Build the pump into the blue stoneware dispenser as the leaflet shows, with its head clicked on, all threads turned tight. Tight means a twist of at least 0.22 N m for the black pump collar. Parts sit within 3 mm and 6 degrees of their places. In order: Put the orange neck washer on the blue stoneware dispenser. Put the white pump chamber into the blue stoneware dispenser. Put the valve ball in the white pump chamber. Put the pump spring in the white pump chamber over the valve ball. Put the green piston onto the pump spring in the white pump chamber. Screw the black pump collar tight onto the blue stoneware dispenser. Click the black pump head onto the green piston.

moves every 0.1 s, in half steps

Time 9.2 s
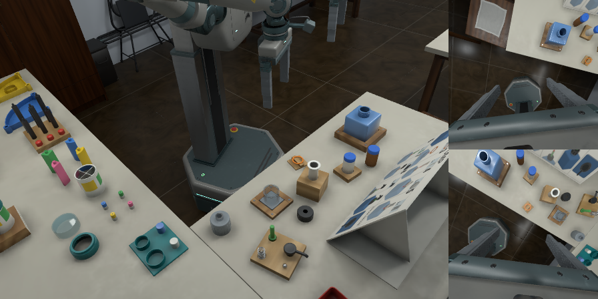C542 R524646466500600500457500410128e442556469 L583639542500600500456500410128e611583622

R500498504 L500498504
B501497497
B505490489
R498498500 B509480477
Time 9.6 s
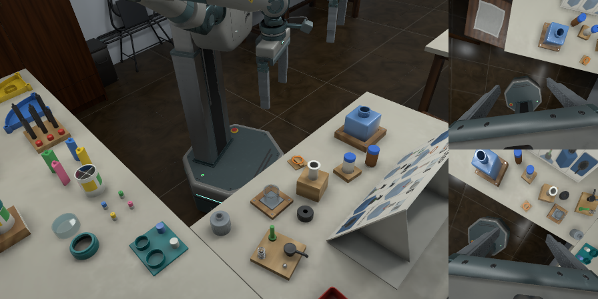C542 R523645465500600500456500410128e440556467 L583639540500600500455500411128e611583618

B514470466
B517461455
B521452446
B523445438
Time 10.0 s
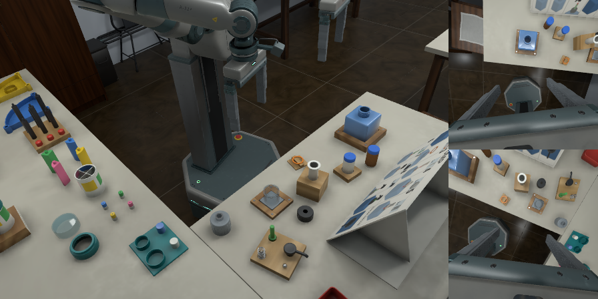C542 R500646439500600500443500418128e422556456 L569639506500600500443500418128e609583586

B525440433
L496498502 B525437429
B526434426
B526434425
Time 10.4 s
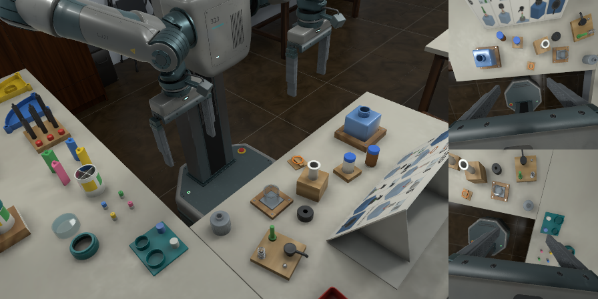C542 R466646413500600500430500429128e388557443 L546639466500600500429500429128e598583532

B526436427
B525439431
B523444437
B521451444
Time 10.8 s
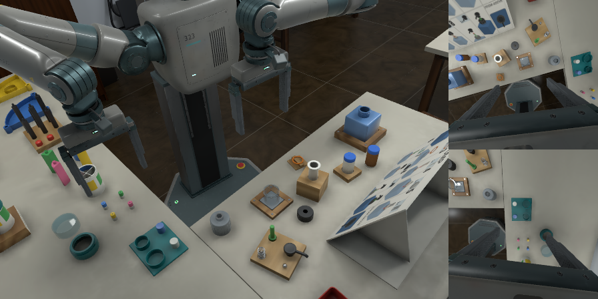C542 R422646392500600500417501444128e353556437 L512639428500600501417500445128e576583482

B518459453
B514468462
B510477474
B506488485
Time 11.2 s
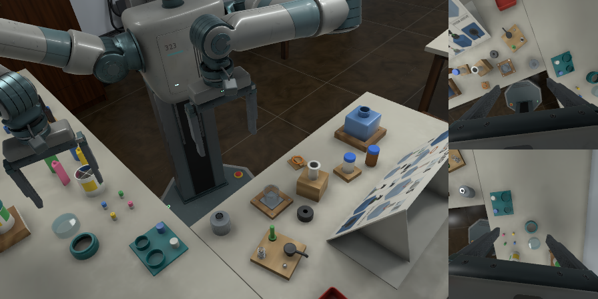C542 R396646384501600500411501454128e332556436 L489639409500600501411501454128e560583457

hold
hold
hold
hold
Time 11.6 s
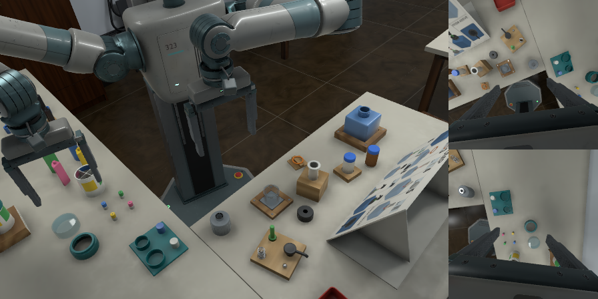C542 R396645384500600500411500455128e331556436 L489639409500600500411500455128e559583455

hold
hold
hold
hold
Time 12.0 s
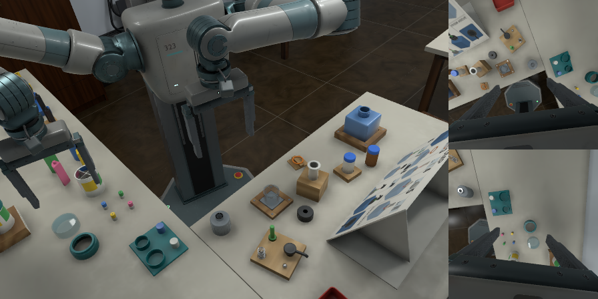C542 R395646384500600500411500455128e331556436 L488639408500600500411500455128e558583454

L502498504
hold
hold
hold
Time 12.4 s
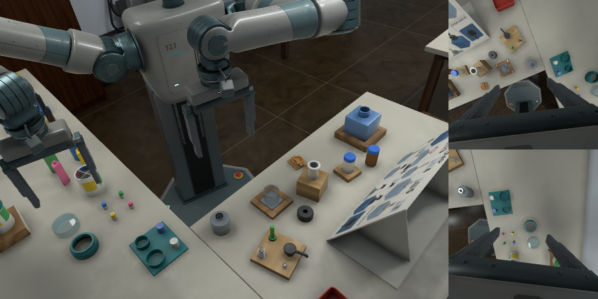C542 R395646384500600500411500455128e331556436 L488639408500600500411500455128e558583454

R500498502
L504496504
L503496506
hold
hold
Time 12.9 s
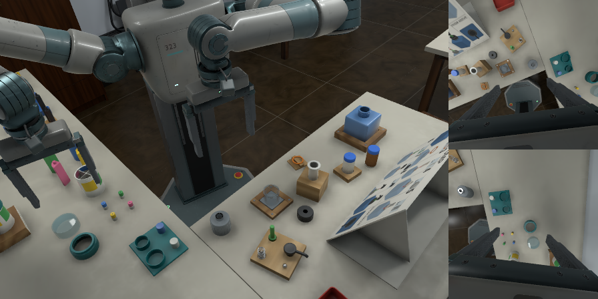C542 R395646384500600500411500455128e331556436 L488639409500600500411500455128e559583455

hold
L512504515500500500460
L529512529500500500460
L555526550500500500460
